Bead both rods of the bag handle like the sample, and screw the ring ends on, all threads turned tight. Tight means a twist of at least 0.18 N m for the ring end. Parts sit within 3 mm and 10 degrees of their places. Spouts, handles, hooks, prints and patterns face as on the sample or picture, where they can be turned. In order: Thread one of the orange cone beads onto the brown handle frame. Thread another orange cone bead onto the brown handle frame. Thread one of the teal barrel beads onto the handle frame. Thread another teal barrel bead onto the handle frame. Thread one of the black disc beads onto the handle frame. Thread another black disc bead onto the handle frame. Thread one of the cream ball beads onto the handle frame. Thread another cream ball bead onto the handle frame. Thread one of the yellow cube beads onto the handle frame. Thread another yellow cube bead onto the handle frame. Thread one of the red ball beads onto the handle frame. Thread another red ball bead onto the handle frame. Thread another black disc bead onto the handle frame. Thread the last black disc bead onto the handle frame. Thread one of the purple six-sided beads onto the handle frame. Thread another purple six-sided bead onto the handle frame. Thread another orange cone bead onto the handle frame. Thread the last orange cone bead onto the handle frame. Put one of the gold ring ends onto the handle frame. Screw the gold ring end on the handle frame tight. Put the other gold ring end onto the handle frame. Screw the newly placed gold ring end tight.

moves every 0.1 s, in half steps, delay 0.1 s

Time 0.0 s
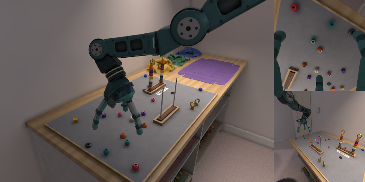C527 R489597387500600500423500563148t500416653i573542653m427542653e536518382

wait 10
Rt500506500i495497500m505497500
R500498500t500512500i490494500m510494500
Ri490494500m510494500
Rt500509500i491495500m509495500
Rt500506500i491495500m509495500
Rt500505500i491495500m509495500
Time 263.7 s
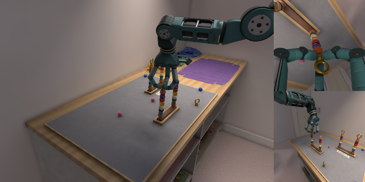C527 R529585426487597481447477418011t500487635i512507636m488507636e587515397

R500500500500618500500
R501498501499618499500
R500498500499618499500
R500498500500616500500
R500500500500616500500
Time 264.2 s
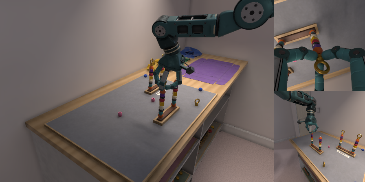C527 R529585427478597499403478495011t500487635i512507636m488507636e583509400

R500498503500618500500
R501498501500618500500
R501500501500616500500
R500500500499616501500
R500500503499618501500
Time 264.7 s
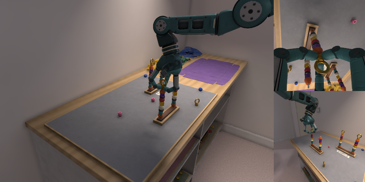C527 R529585427490597520455477587011t500487635i512507636m488507636e584509402

R501500501500618500500
R501500501500618500500i491494494
R501500501500618500500
R501500501500616500500
R503500500500616500500
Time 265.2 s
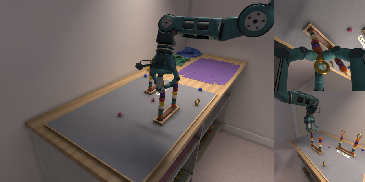C527 R529585427511597520545477587011t500487635i512507636m488507636e589515401

R503502500501616501500
R503502500501618501500
R501502499500618500500
R500500500500616500500
R500500500500596500500
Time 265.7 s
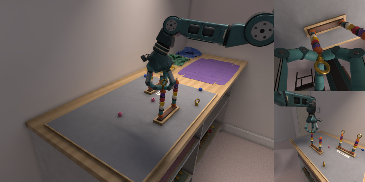C527 R530585427523597501597477505011t500487635i512507636m488507636e593521398

R500500500500552500500
R500500500500516500500i492494493
hold
hold
R501500499500496500500t500502499i495497497m504498498
R501500499500486500500t500501500i499500500m501500500
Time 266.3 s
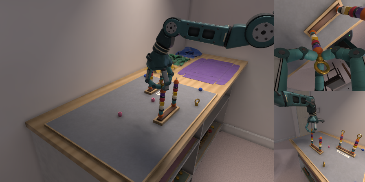C527 R530585427521597493594478473011t500487635i512507636m488507636e593521397

R501500499500452500500t500499500i501500500m499500500
R503500500500416500500t500498500i501501500m499501500
R501500501500392500500t500497499i502501499m499501499
R501500501500386500500m499501499
R500500503500384500500
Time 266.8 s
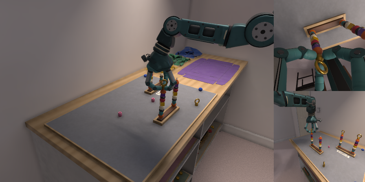C527 R530585427521597508592477533016t500484635i514508636m486508636e593520399

R500500500500382500500t500499500
R500498500500382500500
R499498501500382500500
R499500501500384500500m499500500
R499500501499384499500t500501500
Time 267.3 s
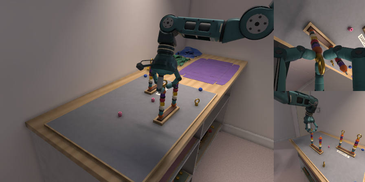C527 R530585428504597523517477596018t500482635i515509635m485508636e588514402

R499500499499382499500
R499498499500382500500
R500500500500382500500
R500500500500384500500
R499500499500384500500
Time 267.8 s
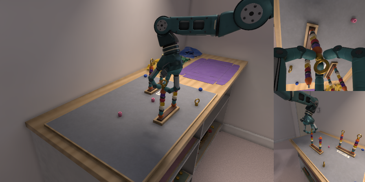C527 R529585428484597517432477570018t500483635i515509636m485509636e584509402

R499500499500382500500t500499500
R499500499500382500500
R501500499501382499500t500499501i501500500
R501500499501384499500
R499500499500384500500i500500501
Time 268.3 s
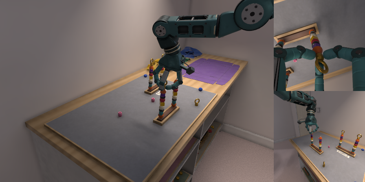C527 R529585427479597492409477466019t500482635i516509636m485509636e585512399

R499500499500382500500i500500501
R501500499500382500500m499500501
R501500499500384500500
R500500500501392501500
R501500501503430500500
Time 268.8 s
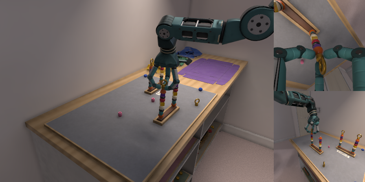C527 R529585426496597477483477404020t500482636i516509637m484509637e589518396

R503500500501472499500t500499501
hold
hold
Rt500503500i497499500m503498500
Rt500505500i496497500m505497500
Rt500505500
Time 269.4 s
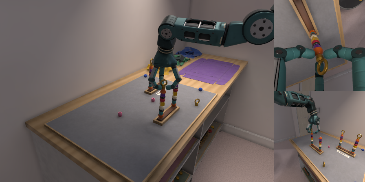C527 R530585426501597478504478403018t500483637i515509637m485509637e590519396

Rt500505500i499500500m500500499
Rt500500499i499499499m502499499
Rt500502497i495497496m506497496
Rt500504496i491495494m510494494
Rt500506495i489494492m511494492
R500500500500508500500t500506497i490495494
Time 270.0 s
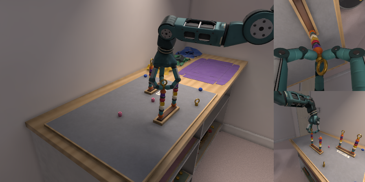C527 R529585426501597478504478403011t500486635i512507636m488507636e590519396

R500500500499546501500
R500500500499588501500
R501500501500612500500
R501500501501618499500
R500500500500618500500
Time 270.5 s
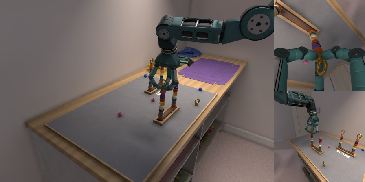C527 R529585426487597481446477419011t500487635i512507636m488507636e588516397

R500500500500616500500
R501500501499616499500
R500500500499616499500
R500500500500618500500
R500500500500618500500
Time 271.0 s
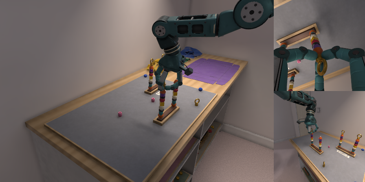C527 R529585427478597504404477516011t500487635i512507636m488507636e583509401

R500500503499618501500
R500500503499618501500
R501500501500618500500
R501500501500618500500
R501500501500616500500
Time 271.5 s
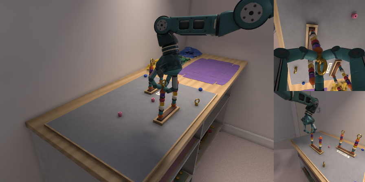C527 R529585427492597521467477592011t500487635i512507636m488507636e585511402

R501500501500618500500
R501500501500618500500
R501500501500616500500
R501500501500616500500
R501500501501618501500
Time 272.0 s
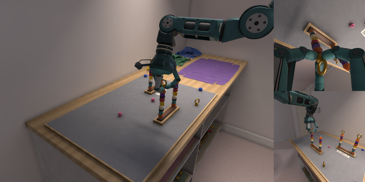C527 R530585427515597517563477575011t500486636i512507636m488507636e590517401

R503500500501618501500
R501502499500618500500
R501502499500616500500
R500500500500608500500
R500500500500570500500
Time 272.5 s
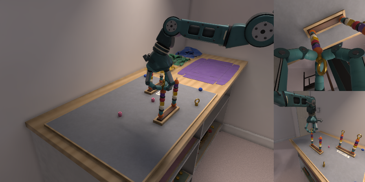C527 R530585427522597496596478485011t500486636i512507636m488507636e594522397

R500500500500528500500
hold
hold
R501500499500500500500
hold
R500500500500498500500t500503498i495497496m505497497
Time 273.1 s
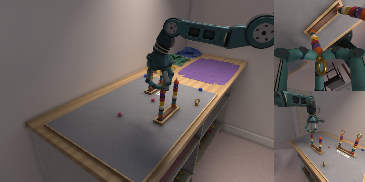C527 R530585427521598494594478473011t500486636i512507636m488507636e594522397

R500500500500494500500t500500499i499500500m501500500
R500500500500470500500t500499500i501500500m499500500
R503500500499432499500t500498500i501501500m499501500
R501500501499402499500t500498500i502501499m498501499
R499500501500388500500t500497500i502501500m498501499
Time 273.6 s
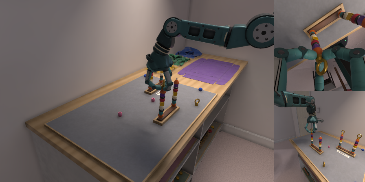C527 R530585427523597499597477495014t500485636i513508637m486508637e593521397

R499500501501384501500i502501500
R500500500500382500500
R500500500500382500500i501501500
R499498501499382501500
R499500501500382500500
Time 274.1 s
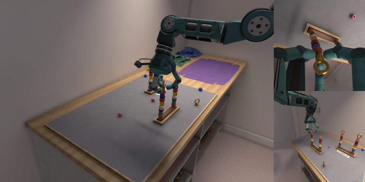C527 R530585427511597520545477586019t500482636i515509636m485509636e589516401

R499498501500384500500t500500501m499500500
R499498499500382500500
R499500499499382499500
R499500499499384499500
R500498500500382500500
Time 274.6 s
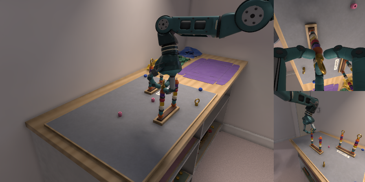C527 R529585427489597520456477587020t500482637i516509636m484509636e585510402

R500498500500382500500
R499500499500382500500
R499500499500382500500
R500500497500384500500
R500500500500384500500
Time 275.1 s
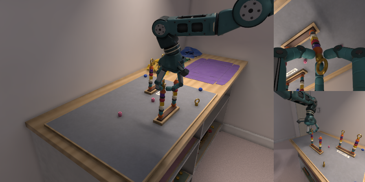C527 R529585427477597498403477495020t500482637i516509636m484509636e583510400

R500500500501382499500
R501500499503382500500
R500500497501382501500
R500500497500382500500
R500500500500382500500
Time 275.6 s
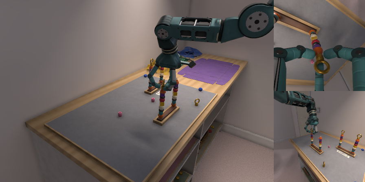C527 R529585426490597480457477413020t500482637i516509636m484509636e588516397

R501500501500408500500
R501500501501454501500
hold
hold
R500498500500500500500
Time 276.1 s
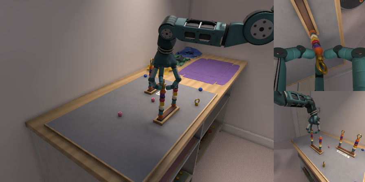C527 R529585426501597478507478403020t500482637i516509636m484509636e590519396

hold
R500500500
Rt500505500i496498500m504498500
hold
Rt500505500i496498500m504498500
Rt500499500i499500500m504498500
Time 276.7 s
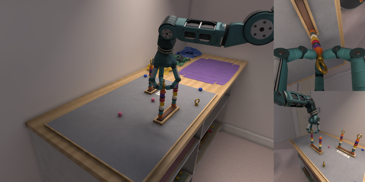C527 R529585426501597478507478403013t500485637i513508637m487507637e590519396

Rt500502498i497498498m503498498
Rt500505496i493496495m506496495
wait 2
R500498500500526500500
R500498500500570500500
R500498500500604500500
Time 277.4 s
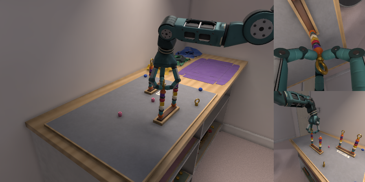C527 R529585426496597478485477404011t500486636i512507636m488507636e589518396

R500500500499616499500
R500500500499618499500i493496495m507496495
R500498500500618500500t500505497i492495494m508495494
R500498500500618500500
R500498500500618500500m509495493
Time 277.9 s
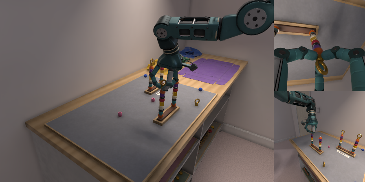C527 R529585426480597490414477455011t500487636i512507636m487507636e585513398

R501498501500618500500
R500498503500618500500
R500498503499618499500
R501498501499618499500
R501500501500618500500
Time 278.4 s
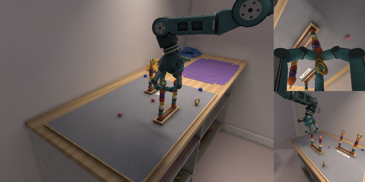C527 R529585427483597514424478561011t500487636i512507636m488507636e583508402

R500500500500618500500
R501500501500618500500
R501500501500618500500
R501500501501618501500
R501500501501618501500
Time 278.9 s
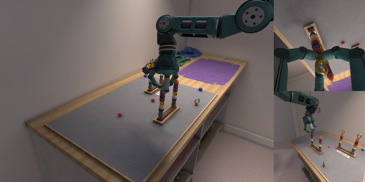C527 R529585427504597523516477596011t500487635i512507636m488507636e588514402

R503500500500618500500
R503500500500618500500
R500500500500618500500
R500500500501618501500
R501500499501618501500
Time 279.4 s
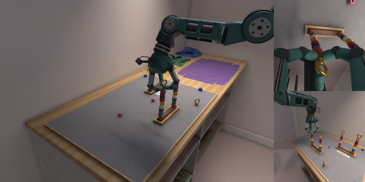C527 R530585427522597508592477533011t500487635i512507636m488507636e592520399

R501500499500616500500
R500500500500592500500
R499500499500548500500
hold
hold
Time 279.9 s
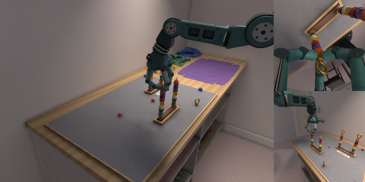C527 R530586427522597493593477472011t500487635i512507636m488507636e593521397

R501498499
R501498499500500500500
hold
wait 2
R500498500500496500500t500503499i494496496m507495495
R500498500500486500500t500501500i498499499m503498499
